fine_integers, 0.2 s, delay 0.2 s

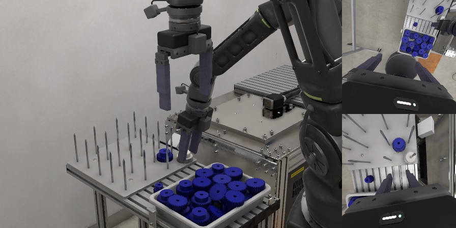R 647 -68 76, 22 3 -97, 13 -99 0, 46. L 436 154 368, 0 0 -100, 0 -100 0, 110. Camera -210 816 714, 67 -64 -39, -70 -72 -2
64655,-6844,7588,-31043,-1980,-3496,4560,43569,15364,36844,-31414,1,41,11000

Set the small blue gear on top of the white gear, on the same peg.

63383,1734,7686,-31053,-1977,-3441,4560,43587,15361,36839,-31414,3,16,11000
